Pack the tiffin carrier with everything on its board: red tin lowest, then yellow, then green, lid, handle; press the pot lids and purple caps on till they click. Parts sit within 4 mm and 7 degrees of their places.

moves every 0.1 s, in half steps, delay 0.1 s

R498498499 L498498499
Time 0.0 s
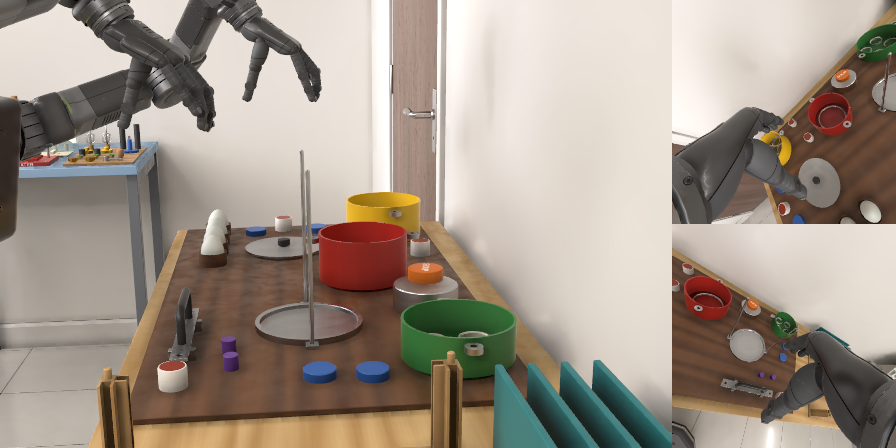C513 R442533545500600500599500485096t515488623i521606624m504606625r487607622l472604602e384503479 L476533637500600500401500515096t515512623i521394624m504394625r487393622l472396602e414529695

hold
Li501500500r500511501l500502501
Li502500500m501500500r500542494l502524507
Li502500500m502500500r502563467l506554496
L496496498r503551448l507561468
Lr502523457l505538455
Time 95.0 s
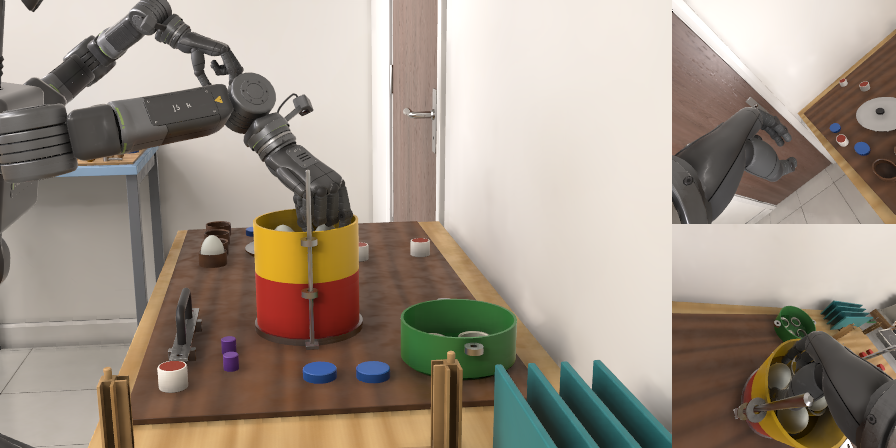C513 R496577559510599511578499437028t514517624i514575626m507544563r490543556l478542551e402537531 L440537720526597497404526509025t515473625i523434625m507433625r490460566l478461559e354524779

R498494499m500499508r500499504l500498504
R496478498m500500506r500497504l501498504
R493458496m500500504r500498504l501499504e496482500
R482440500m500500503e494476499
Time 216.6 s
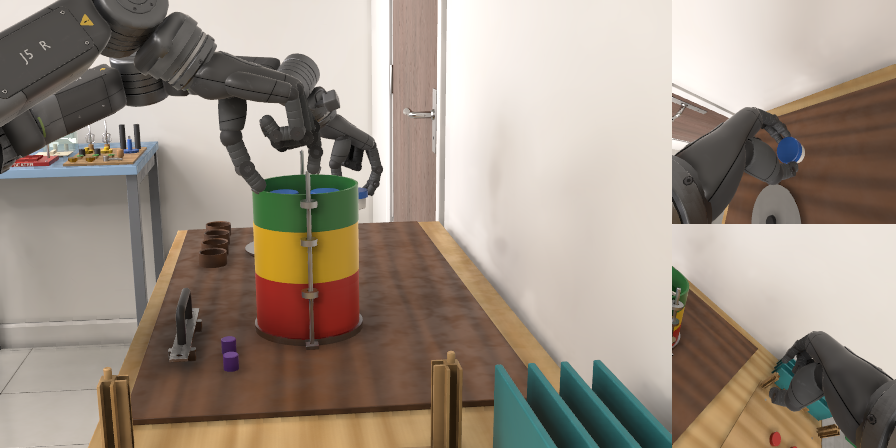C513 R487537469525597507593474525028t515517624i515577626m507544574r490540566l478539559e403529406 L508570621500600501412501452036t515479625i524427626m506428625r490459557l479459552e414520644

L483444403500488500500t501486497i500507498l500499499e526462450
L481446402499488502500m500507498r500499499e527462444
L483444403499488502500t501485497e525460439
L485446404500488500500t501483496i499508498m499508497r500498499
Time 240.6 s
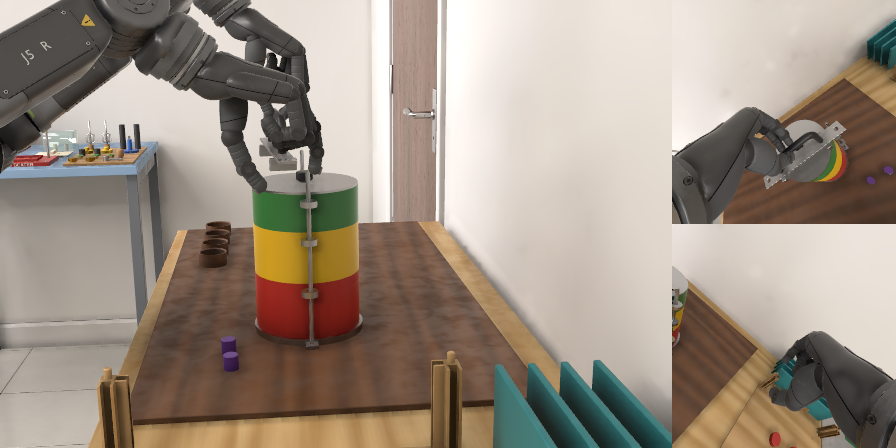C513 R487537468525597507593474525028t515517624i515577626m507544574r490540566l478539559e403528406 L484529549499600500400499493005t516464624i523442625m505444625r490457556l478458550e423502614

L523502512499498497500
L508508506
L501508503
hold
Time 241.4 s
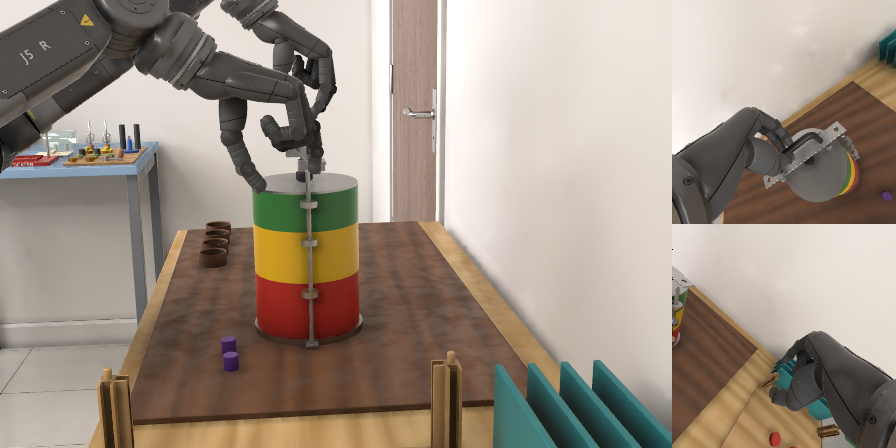C513 R487537468525597507593474525028t515517624i515577626m507544574r490540566l478539559e403528406 L489531551500600500400500492005t515464624i523443625m505444625r490457556l478458550e423503615

L497498501500504500500
L497500501500508500500i499511496m500515491
L495500502499512497500
L495500502497514496500
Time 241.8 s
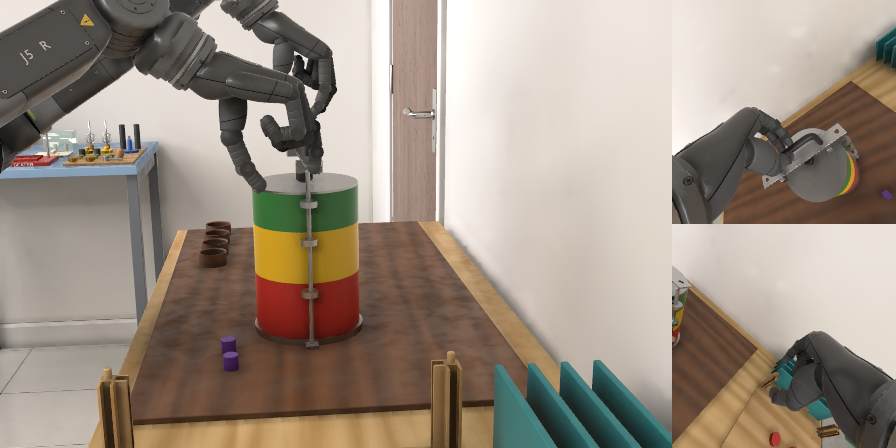C513 R487537468525597507593474525028t515517624i515577626m507544574r490540566l478539559e403528406 L489531551500600500400500495005t514464624i523443624m504445625r490457556l478458550e423504616

L496500500496514498500
L497500501498510499500
Lt503484492i498507497m502506498
L499502502500502500500t504484492
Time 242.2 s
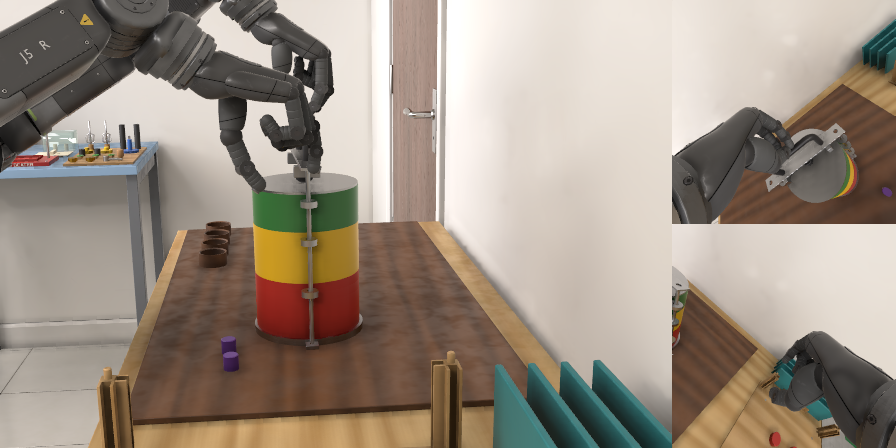C513 R487537469525597507593474525028t515517624i515577626m507544574r490540566l478539559e403528406 L489531551502600498400502504000t514453621i523448623m504452621r490457556l478458550e423506618

Lt500505504i500499502m502496504r500503510l501503509
Li500495502m500498503
Lt499503503i500496501
Lt500494497i499505498m500504498r500500502l500500501
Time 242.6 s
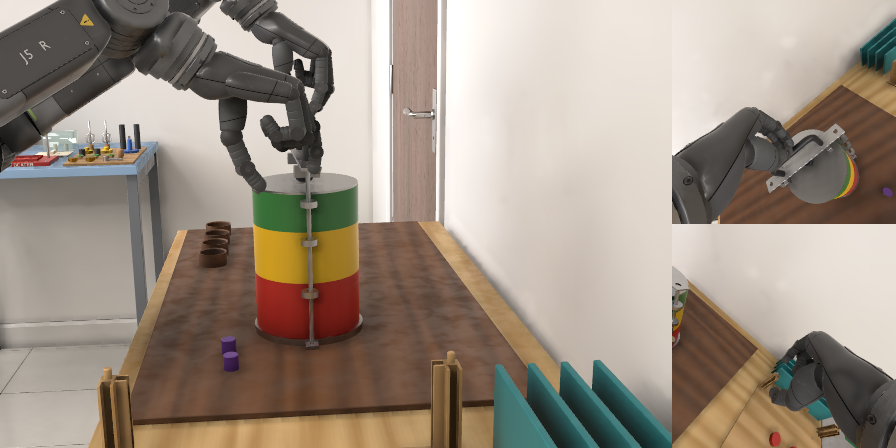C513 R487537468525597507593474525028t515517624i515577626m507544574r490540566l478539559e403528406 L489531551502600498400502504000t516455624i524443625m506449625r490460565l479461558e423506618

Lt501484492i498512496m499509495r500500497l500499498
Lt502477487i497516494m499512493l501500497
Lr500500497l501499497
Lt502480489r500500497
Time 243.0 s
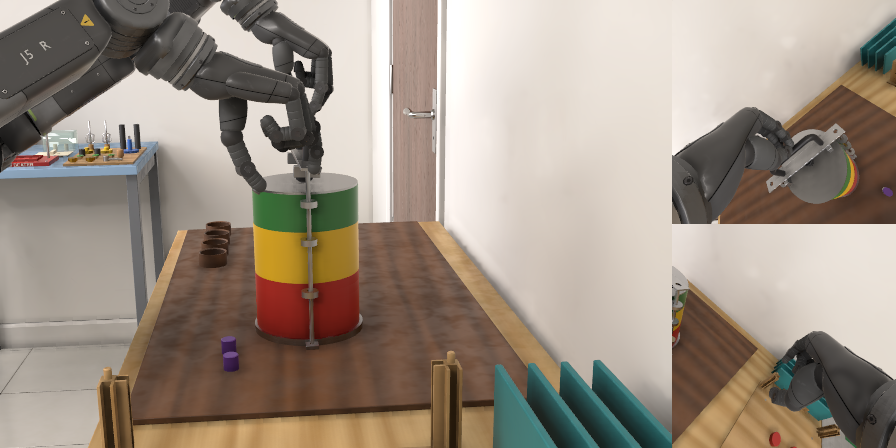C513 R487537468525597507593474525028t515517624i515577626m507544574r490540566l478539559e403528406 L489531551502600498400502504000t516451622i523445625m504455621r490460563l479461557e423506618

L496498503500500500500t502486493i498511496m501503499l500500498
Lt501492497i498509497m501499501r500500497l500500498
Lt500497499i499506498m501497502r500499498
Lt500495498i498507497m501498501l500499499
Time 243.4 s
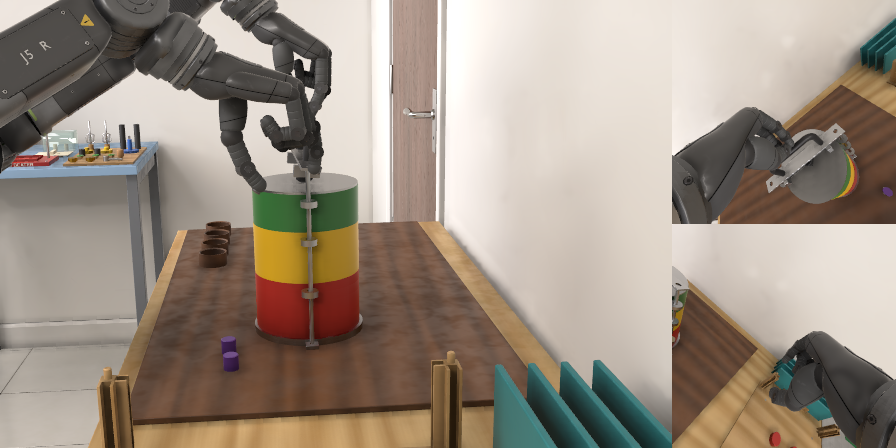C513 R487537468525597507593474525028t515517624i515577626m507544574r490540566l478539559e403528406 L489531551502600498400502504000t517451622i524444626m505457621r490459559l479460554e423506618

Lt500493497i498508497
Lt500492496i498509497m501500500
L499496502t499496498i499507498m500498501r500499498l500499498
L499492502t498504501i500503499m500495503
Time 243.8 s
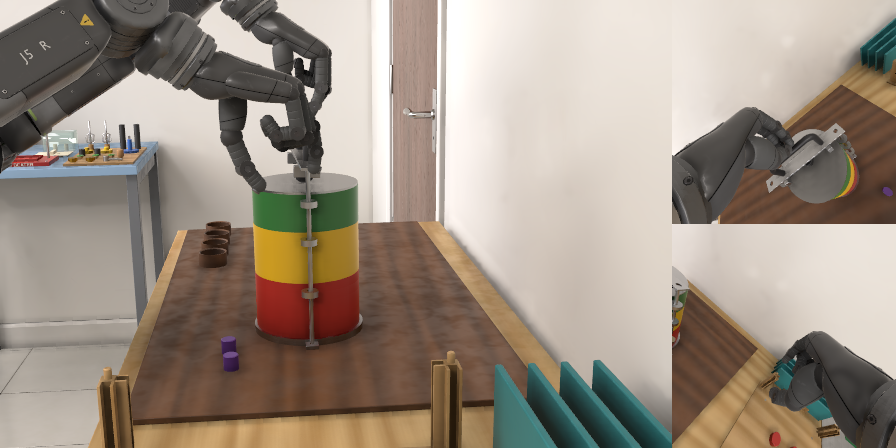C513 R487537468525597507593474525028t515517624i515577626m507544574r490540566l478539559e403528406 L489531551502600498400502504000t517451622i524444626m506456622r490459559l479459553e423506618

Li499502499r500499499l500500499
L496494503m500495503r500500502l501501502
L496496503
hold
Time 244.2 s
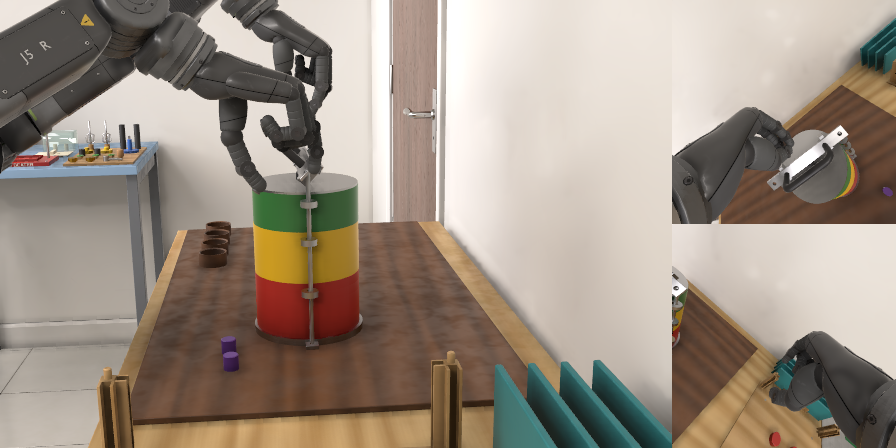C513 R487537468525597507593474525028t515517624i515577626m507544574r490540566l478539559e403528406 L489530551502600498400502504000t517453622i524444625m505455622r490458558l479459553e423505618

Lr500501501l500500501
Lt499503500m500495502
Lt498509501i500497500m500489503r500500502l500500502
Lt498518502i501490501m500481504r500500502l500501504
Lt498521502i501487501m500480503l500501504
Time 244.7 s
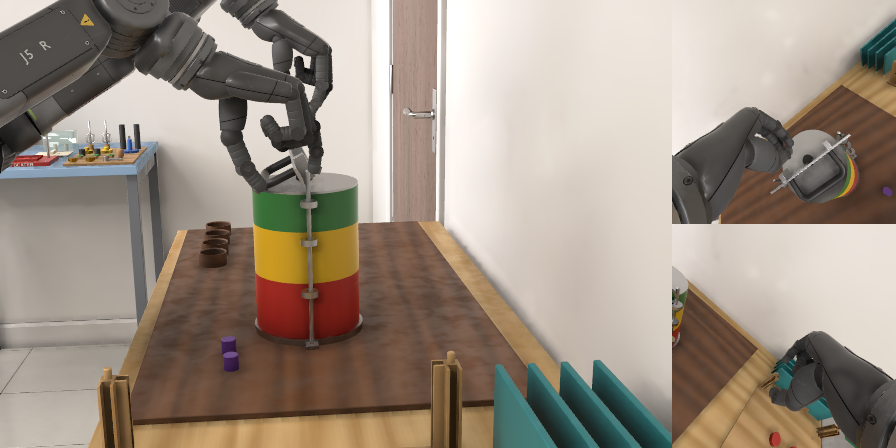C513 R487537468525597507593474525028t515517624i515577626m507544574r490540566l478539559e403528406 L489530551502600498400502504003t516461623i524441626m505445625r490459561l479460556e423505618

Li500490500m500486501r499500502l501501503
Ll500500502
Lr500500502
Lr500500502l500500501
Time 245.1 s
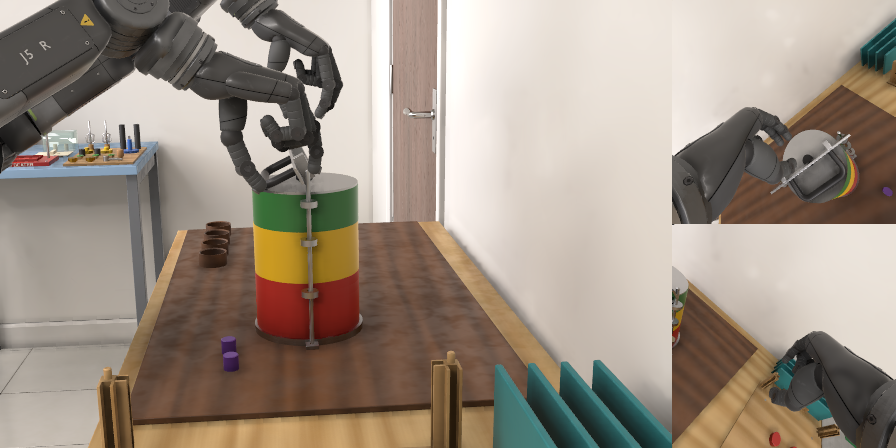C513 R487537468525597507593474525028t515517624i515577626m507544574r490540566l478539559e403528406 L489530551502600498400502504029t515476624i524431626m505431626r490459564l478461560e423505618

Lt500500501i500501499m501500499
Lr500500502
Lt500499500i500501500r500501501
Lr500501501
L497498501500498500500
L496498503502492501500
L497500505502488501500
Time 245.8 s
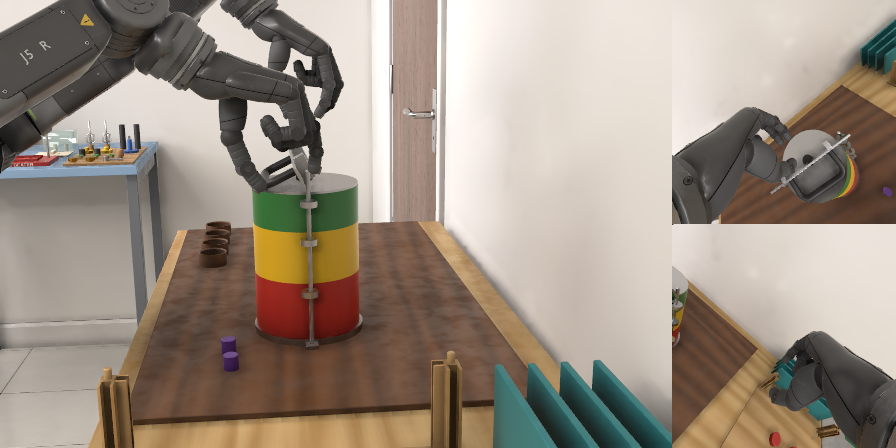C513 R487537468525597507593474525028t515517624i515577626m507544574r490540566l478539559e403528406 L489530551501600498400501503028t515475624i524432625m506431625r490460566l478461560e423505617

L497506505502490501500
L497512505502494501500
L496514503502496501500
L496514503
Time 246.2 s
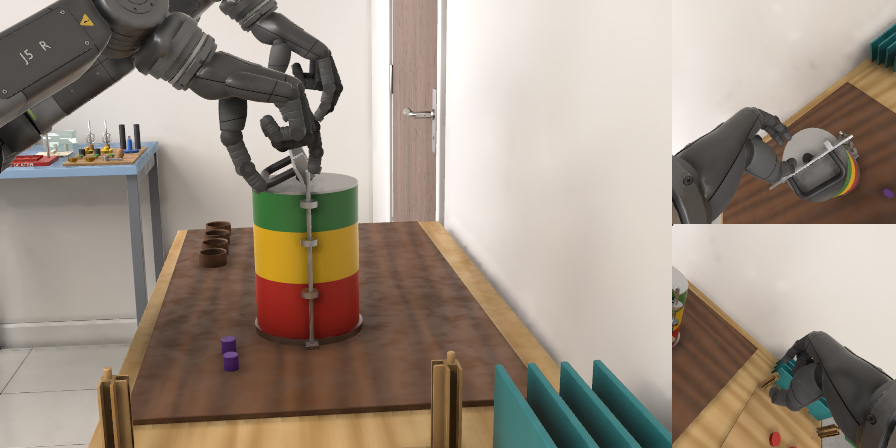C513 R487537468525597507593474525028t515517624i515577626m507544574r490540566l478539559e403528406 L489532552501600500400501497028t515475624i524432625m506431625r490460566l478461560e424505617

L497508501
L499504502
hold
hold
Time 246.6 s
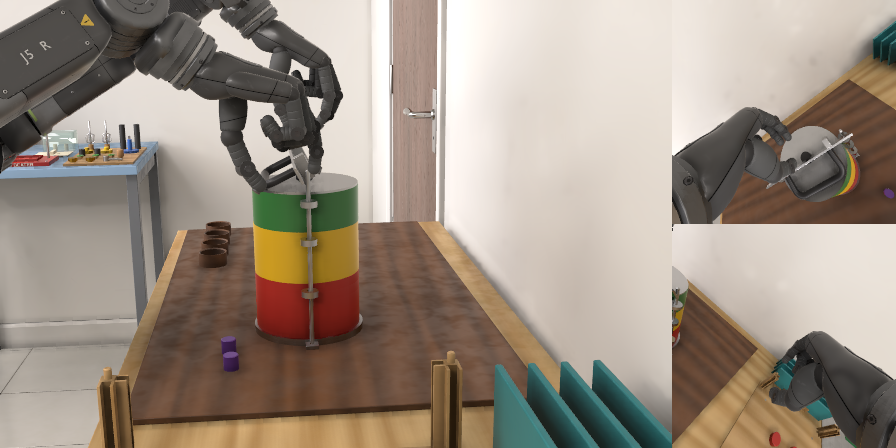C513 R487537468525597507593474525028t515517624i515577626m507544574r490540566l478539559e403528406 L489534552500600500400500496028t515475624i524432625m506431625r490460566l478461560e424506617

hold
L486502501499500493500t500504500i500495500m500496500
L473508499500500487500t500505500
L454518498501498476500
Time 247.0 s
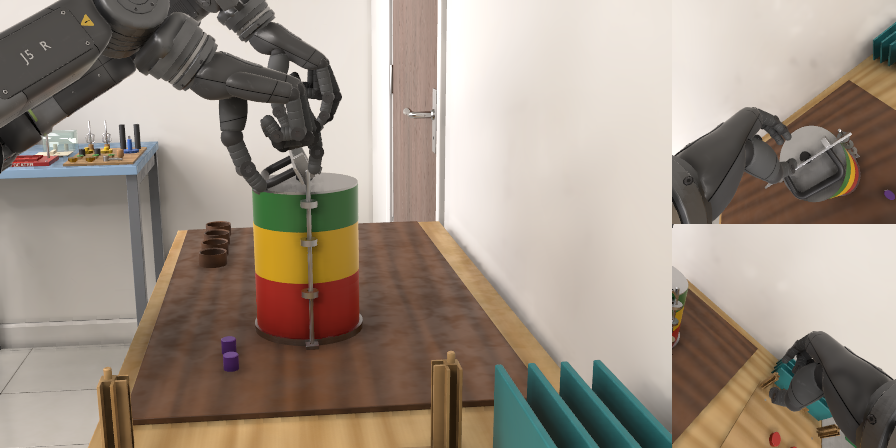C513 R487537468525597507593474525028t515517624i515577626m507544574r490540566l478539559e403528406 L487535551505600500400505496034t515478624i524429625m506428625r490460566l478461560e423506619

L440528498502498467500e475492539
L432532496501498460500
L434532497501498460500
L447532497501500469500
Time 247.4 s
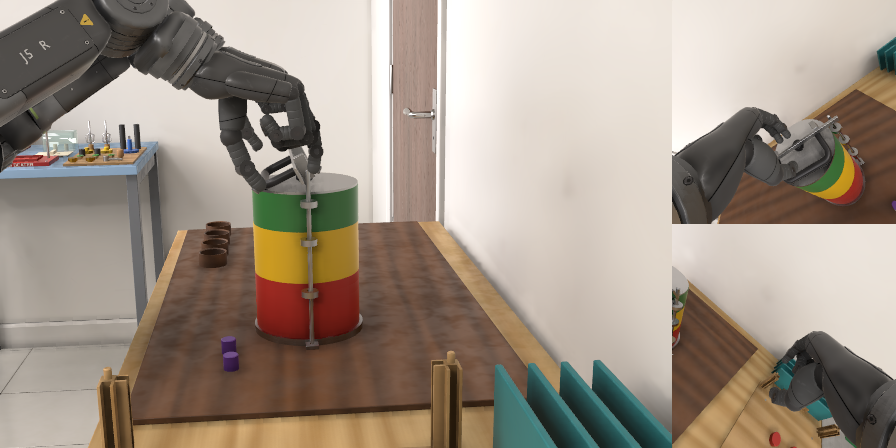C513 R487537468525597507593474525028t515517624i515577626m507544574r490540566l478539559e403528406 L474542550534594502406534495037t515479624i524427625m506427625r490460566l478461560e418505626

L464530499500500478500
L480530499501498489500
L488532501
L495534502500500500500
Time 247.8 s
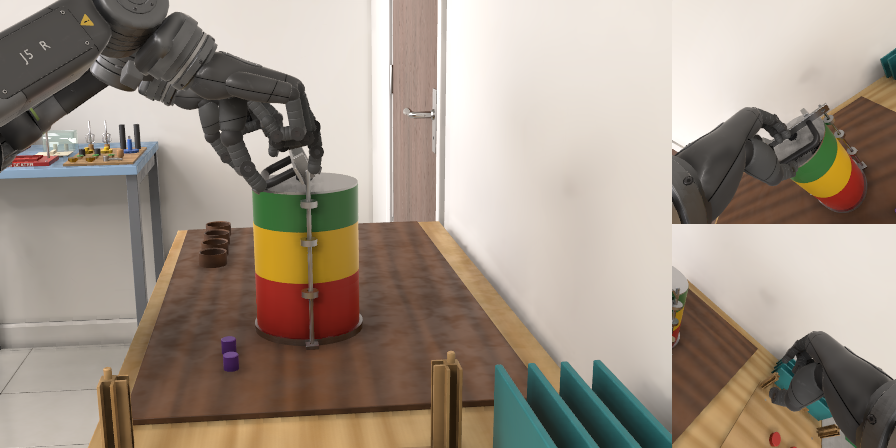C513 R487537468525597507593474525028t515517624i515577626m507544574r490540566l478539559e403528406 L471548550541591502409541494037t515479624i524427625m506427625r490460566l478461560e419506626

L498532504
L498528504e506508497
L495524502
L491514500
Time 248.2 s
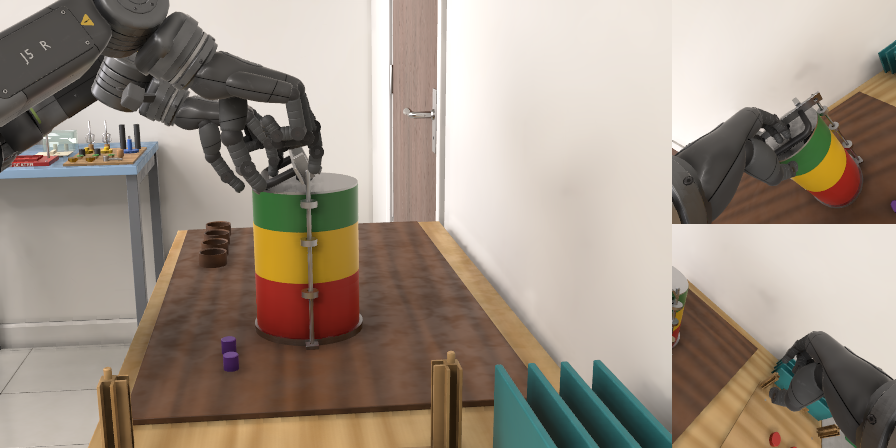C513 R487537468525597507593474525028t515517624i515577626m507544574r490540566l478539559e403528406 L471554550541591502409541494037t515479624i524427625m506427625r490460566l478461560e421508626

L487504500
L484500501
L481498501
L482498500i499504499
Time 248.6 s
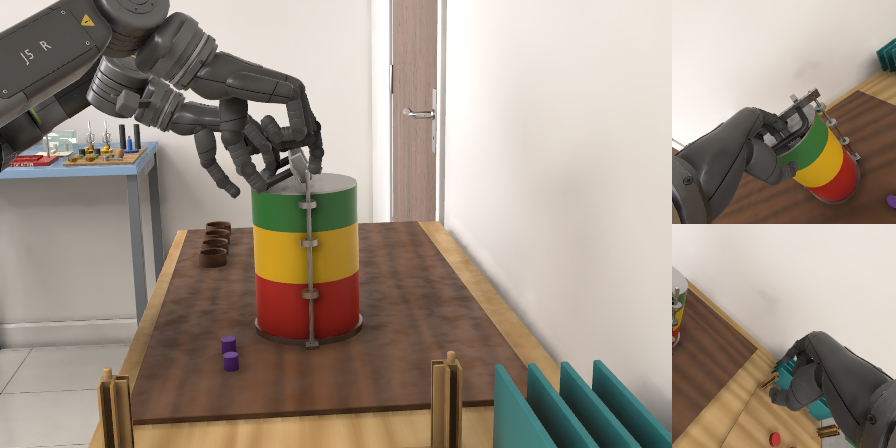C513 R487537468525597507593474525028t515517624i515577626m507544574r490540566l478539559e403528406 L469555550541591502409541494038t515479624i524426626m506426625r490460566l478461560e421508626

L487496500i500502500
L491498500
hold
hold
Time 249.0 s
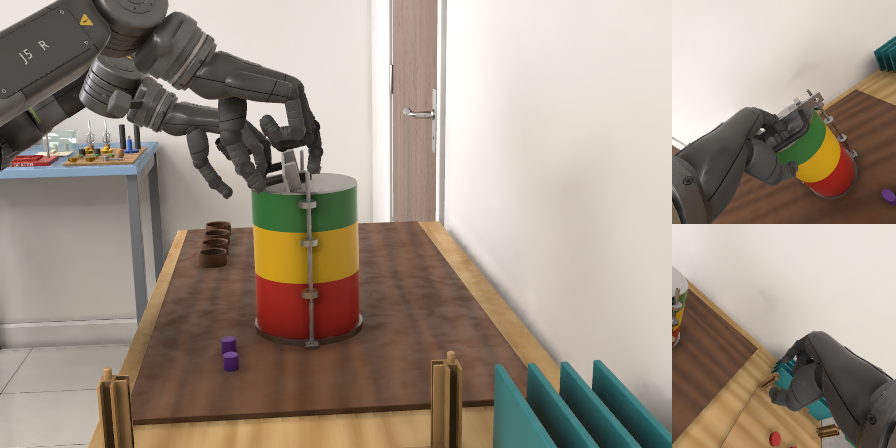C513 R487537468525597507593474525028t515517624i515577626m507544574r490540566l478539559e403528406 L467555550541591502409541494037t515480624i524428626m506427625r490460566l478461560e421508626

hold
L503496504501502498500
L507494504500504496500
L510492503500504496500i500499500
L510492503500504496500
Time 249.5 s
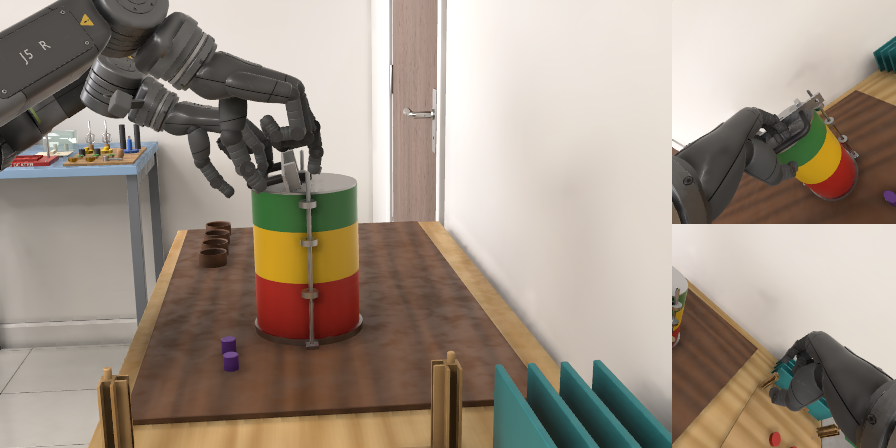C513 R487537468525597507593474525028t515517624i515577626m507544574r490540566l478539559e403528406 L468554550542591501409542496037t515480624i524428626m506427625r490460566l478461560e421508627

hold
L501496503
L499498502
hold
hold
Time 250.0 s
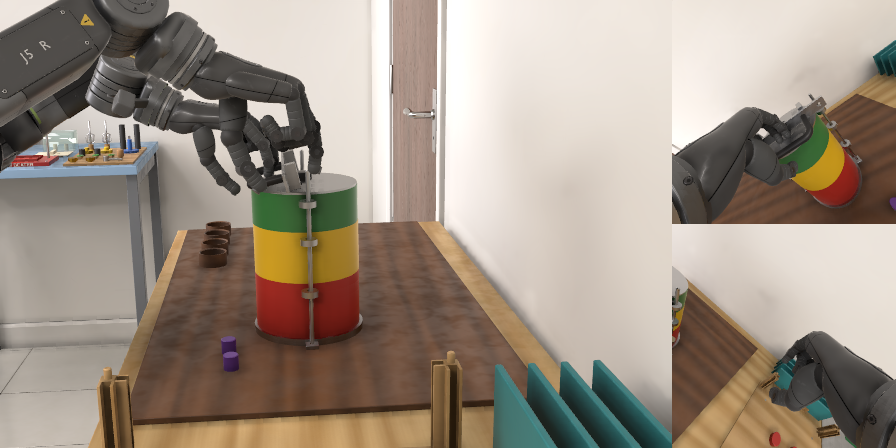C513 R487537468525597507593474525028t515517624i515577626m507544574r490540566l478539559e403528406 L470554550544590501410544497037t515480624i524427626m506427625r490460566l478461560e421509627

hold
Lt500496500i500506500m500505500
hold
Lt500496500i500506500m500505500
Lt500496500i500506500m500505500
Li500506500m500505500
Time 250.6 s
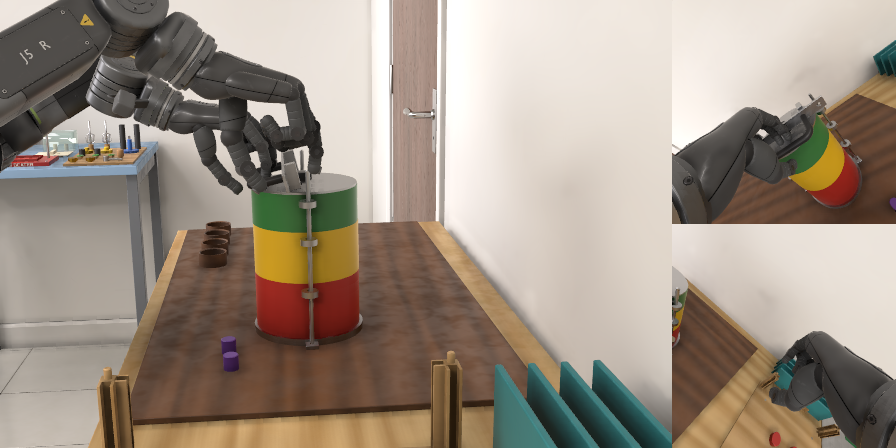C513 R487537468525597507593474525028t515517624i515577626m507544574r490540566l478539559e403528406 L470554550544590501410544497027t515475624i524433626m506432625r490460566l478461560e421509627

Lt500497500i500506500m500505500
Lt500496500i500506500m500505500
Lt500496500i500506500m500505500
Lt500496500i500506500m500505500
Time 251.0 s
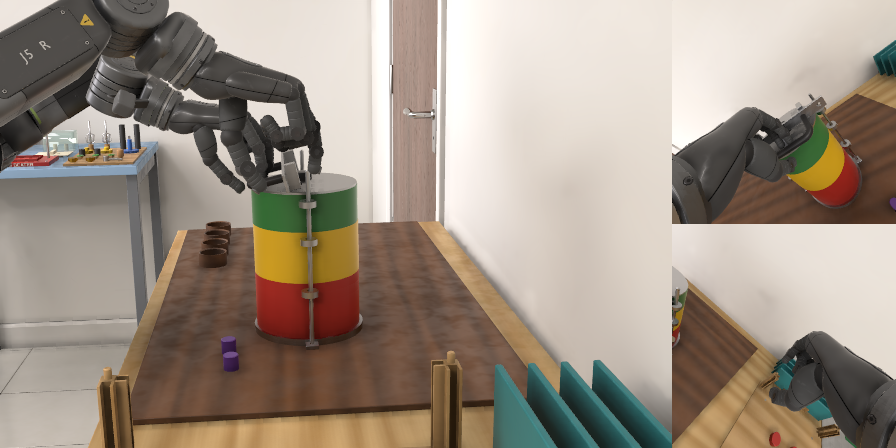C513 R487537468525597507593474525028t515517624i515577626m507544574r490540566l478539559e403528406 L470554550544590501410544497015t515471624i524441626m506440625r490460566l478461560e421509627

Lt500496500i499500499m500505500
Lt499500500m500505500
Lt500501500m500505500
Lm500506500
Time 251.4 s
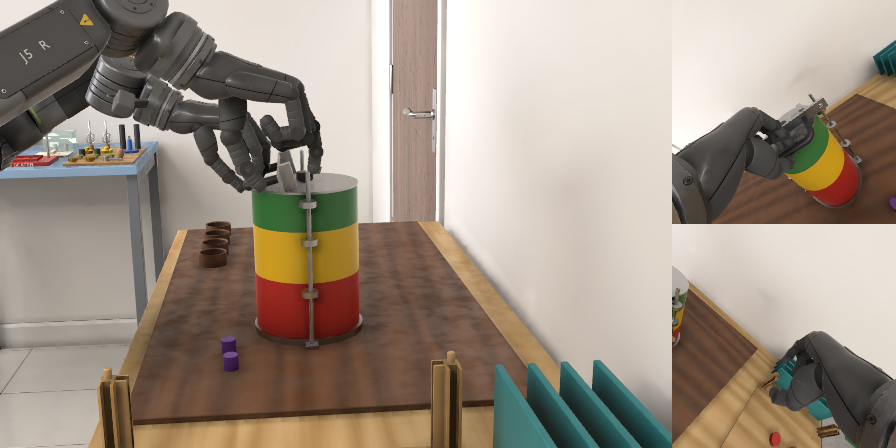C513 R487537468525597507593474525028t515517624i515577626m507544574r490540566l478539559e403528406 L470553550544590501410544497013t515471625i523442625m506444626r490460566l478461560e421509627

Lt501493499i500501500m500502499
Lt501484496i499506498m499506496r500500498l501500498
Lt502475492i498510497m499510494r500500497l501500497
Lt503473489i498512495m499514491r500500497
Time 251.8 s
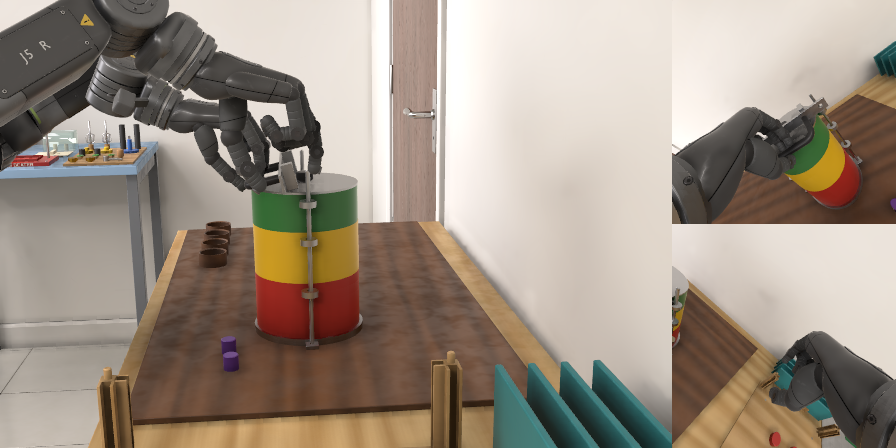C513 R487537468525597507593474525028t515517624i515577626m507544574r490540566l478539559e403528406 L470553550544590501410544497007t515467624i523444624m506445626r490460565l479461559e421509627

Lt502475490r500500497l501500497
L497496501t502475490i498513495m497515492r500500497
L497488501l501500498
L497482501r500500497l500500498
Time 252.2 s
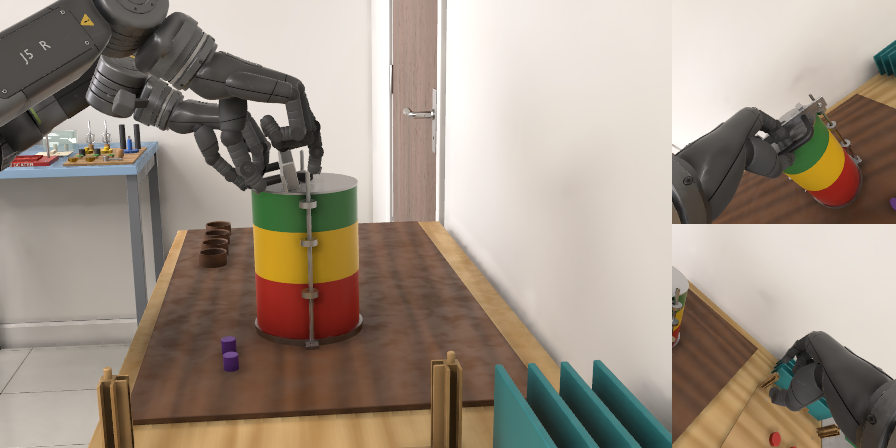C513 R487537468525597507593474525028t515517624i515577626m507544574r490540566l478539559e403528406 L470553550543590501410543498005t516466624i523444624m507446625r490460561l479461555e420508627

L498480504
L498484504t502474489m501513493r500499497l500500498
L499490502
L499494502
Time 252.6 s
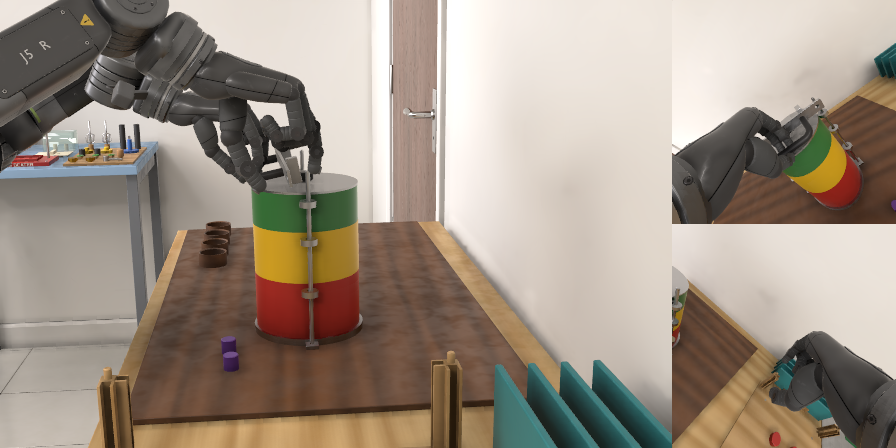C513 R487537468525597507593474525028t515517624i515577626m507544574r490540566l478539559e403528406 L470550550543590501410543497005t516466624i523445625m509446625r490459558l479461553e420508628

Lr500499499l500499499
hold
hold
L497490501503504499500r499499499l500499499
L497484501507508499500
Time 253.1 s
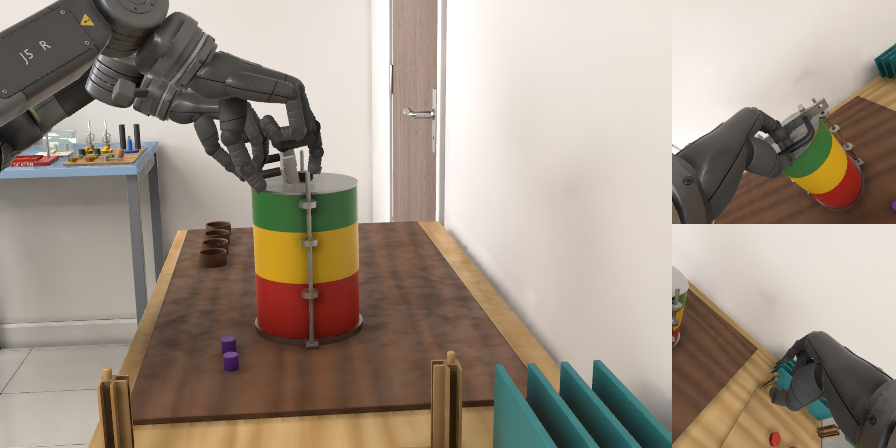C513 R487537468525597507593474525028t515517624i515577626m507544574r490540566l478539559e403528406 L470550550543590501410543499005t516466624i523445625m509446625r490458557l478460552e419507628

L497470501515514501500e483478502
L497462501522518500500
L498458499529522501500
L501462498530526502500
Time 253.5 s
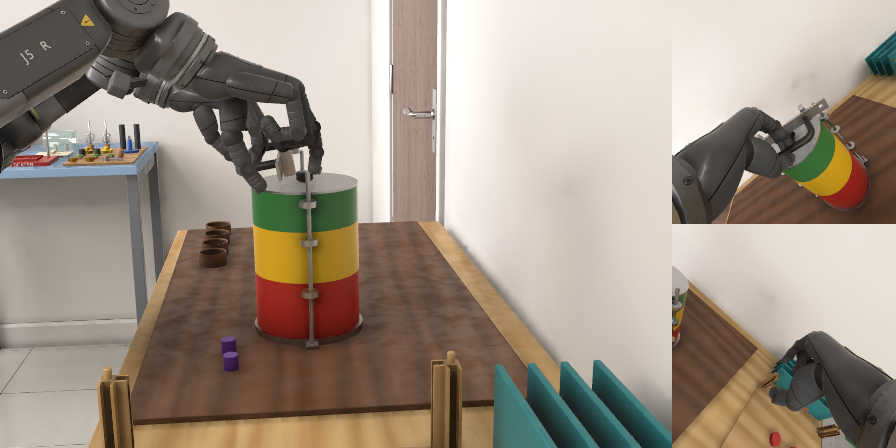C513 R487537468525597507593474525028t515517624i515577626m507544574r490540566l478539559e403528406 L470544550543590508410542513005t516466624i523445625m509446625r490458556l478459551e416503628

L503466499530526502500
L504468502530526502500
L504470502530526502500
L504470500530526502500
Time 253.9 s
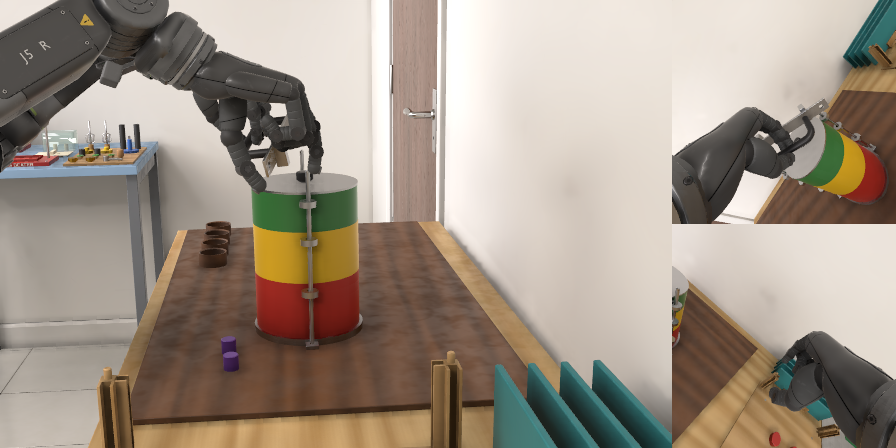C513 R487537468525597507593474525028t515517624i515577626m507544574r490540566l478539559e403528406 L471538550544588520414535538005t516466624i523445625m509446625r490458556l478459551e414500628

L503472499530526502500
L503472499531528501500e490484493
L504474500531528501500
L504476500530526502500
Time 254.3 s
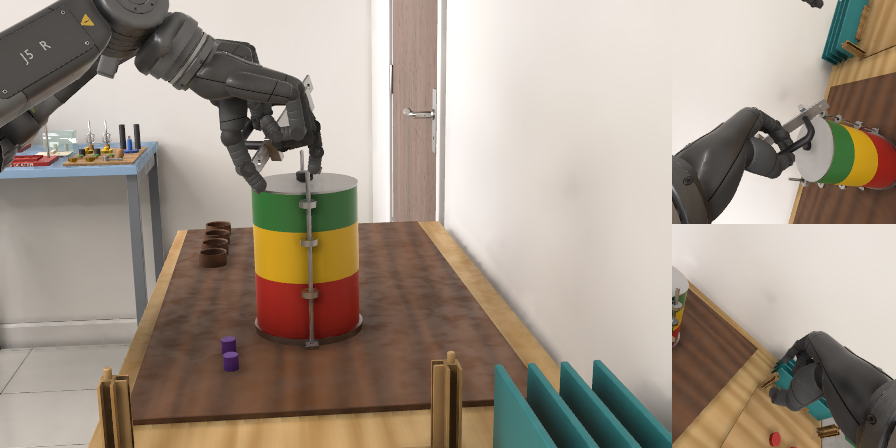C513 R487537468525597507593474525028t515517624i515577626m507544574r490540566l478539559e403528406 L473532550547583530423522560005t516466624i523445625m509446625r490458556l478459551e412497627

L506478501530526502500
L506480501530526502500t502474489i498511495m496515492r500499499l500499500
L506482501530526502500
L504484500531526501500
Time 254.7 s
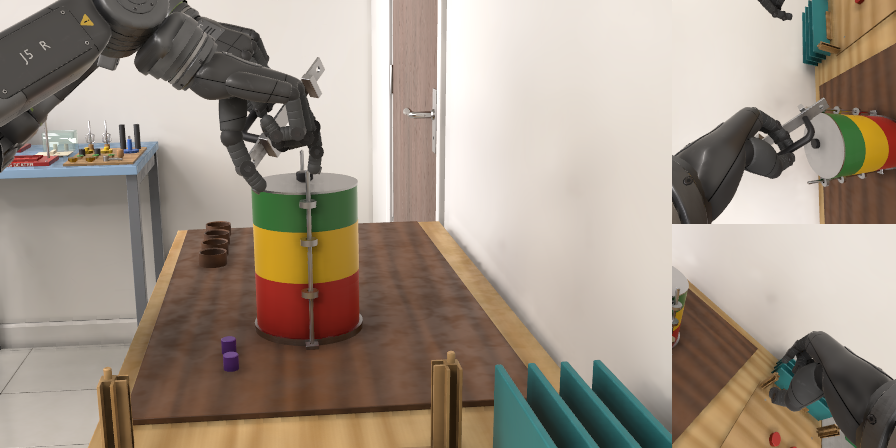C513 R487537468525597507593474525028t515517624i515577626m507544574r490540566l478539559e403528406 L474528550552576539435506576005t515465624i523444625m506446625r490457556l478458551e412496625

L504488500531526501500i498512495m501513494
L504490500532526503500
L506490501532526503500e501492485
L508490502530526502500t502476490i498513495m499515492
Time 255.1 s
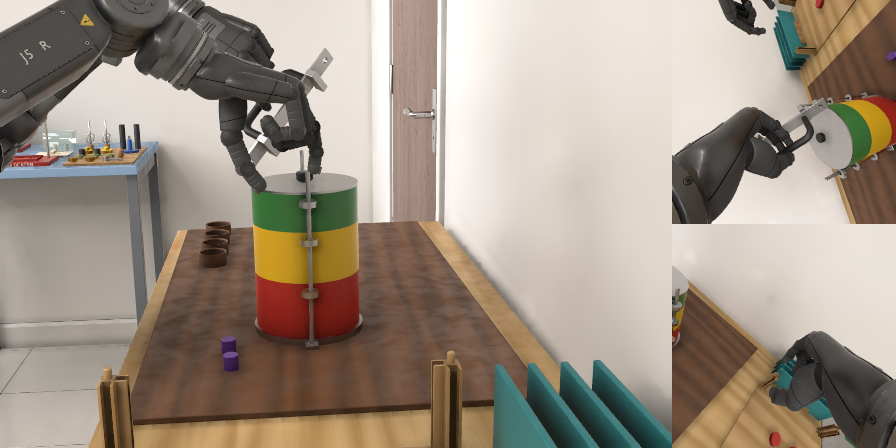C513 R487537468525597507593474525028t515517624i515577626m507544574r490540566l478539559e403528406 L476526550558568545451486586005t515465624i523444625m507445626r490457556l478458551e413495623

L506492501530526502500
L505494503530526502500
L507494504530526502500m497516491
L507494504530526502500
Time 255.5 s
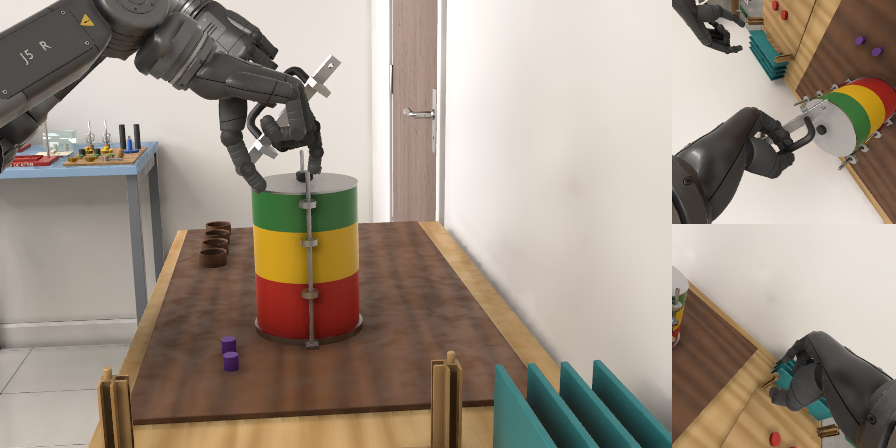C513 R487537468525597507593474525028t515517624i515577626m507544574r490540566l478539559e403528406 L478524550566559547468466588005t515465624i523445625m508445626r490457556l478458551e414495620

L506496501533526502500
L506498501531526501500
L505498503530526502500
L507498504530526502500t503475490i498511495m495516490e503496486
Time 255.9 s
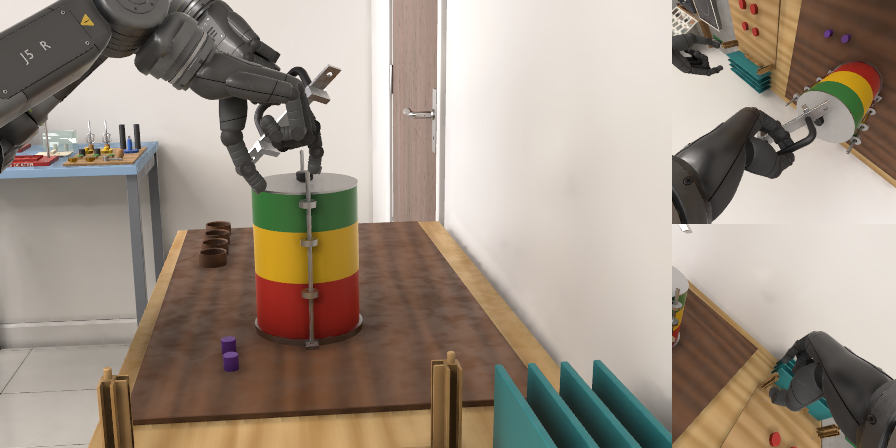C513 R487537468525597507593474525028t515517624i515577626m507544574r490540566l478539559e403528406 L481524550574549546484446583005t515465624i523445625m510445626r490457556l478458551e416495617

L507498504532526503500
L507498504532526503500
L505500503530526502500
L507502504530526502500
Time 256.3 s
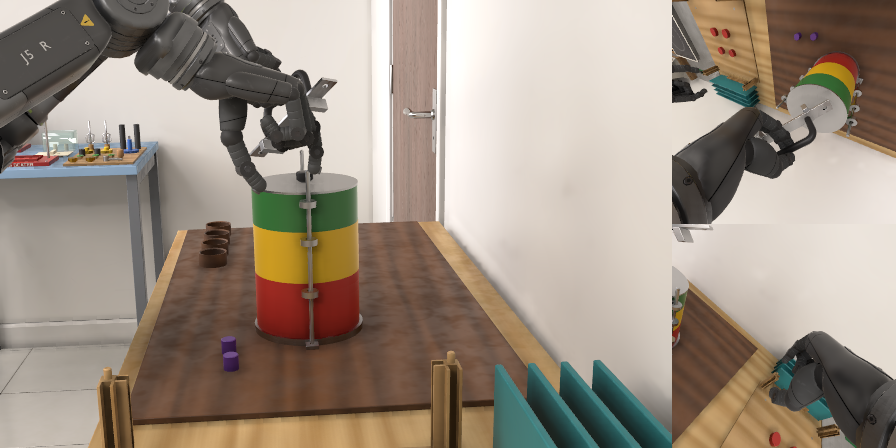C513 R487537468525597507593474525028t515517624i515577626m507544574r490540566l478539559e403528406 L483524550581541542500428570005t516465624i524445625m510446626r490457556l478458551e416495615

L506502505530526502500
L506502505530526502500
L504502505530526502500
L504504505532526503500e502496488
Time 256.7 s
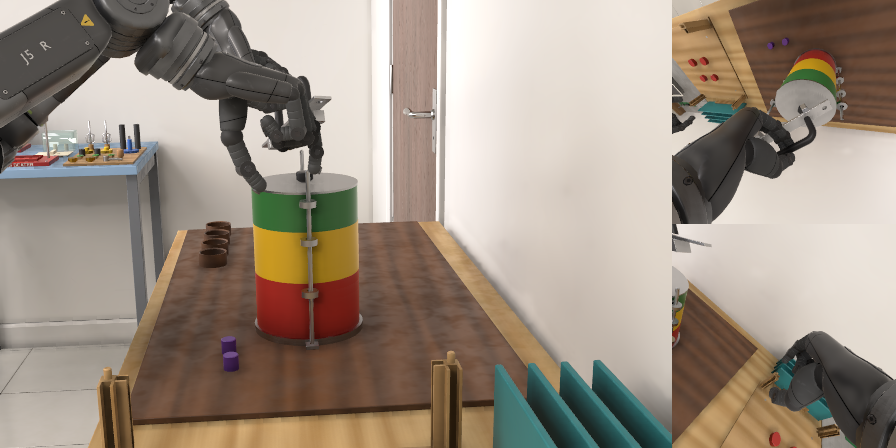C513 R487537468525597507593474525028t515517624i515577626m507544574r490540566l478539559e403528406 L485524550588533533515414548005t516465624i524445625m509446625r490457556l478458551e418495613

L504504505532526503500
L504504505531526501500
L503506506530526502500
L503508506530526502500
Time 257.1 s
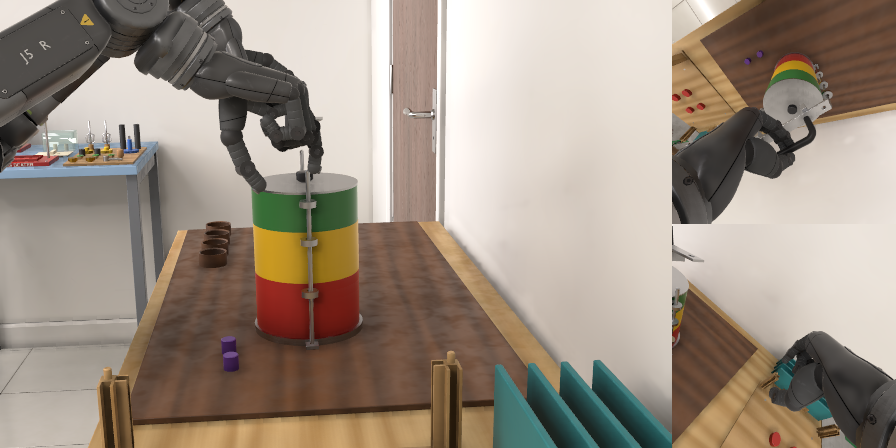C513 R487537468525597507593474525028t515517624i515577626m507544574r490540566l478539559e403528406 L487525550593529524522406527005t516465624i524445625m509446625r490457556l478458551e418495611

L504520505529524501500
L503534504526522502500
L500532504519516503500
L498520504511510501500e501500498
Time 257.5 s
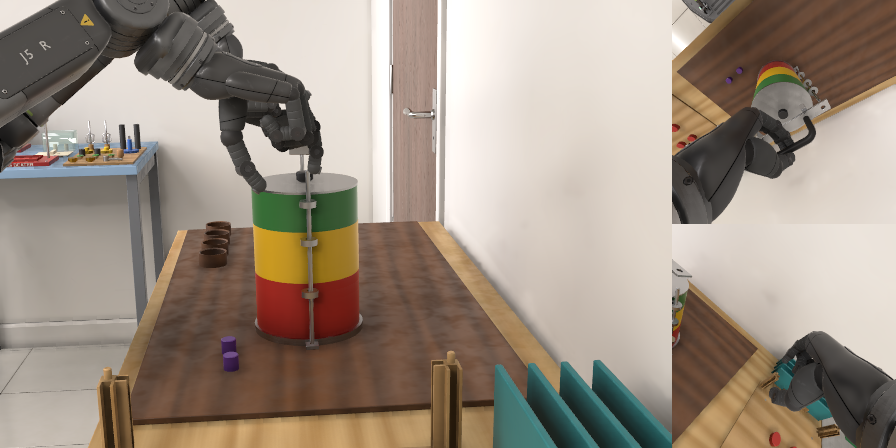C513 R487537468525597507593474525028t515517624i515577626m507544574r490540566l478539559e403528406 L488531550595527514527404504005t516465624i524445625m509446625r490457556l478458551e420497611

L498508504505504498500t504475490m496516491
hold
Lm497515492
L497498501t501479491i498511496m501508496
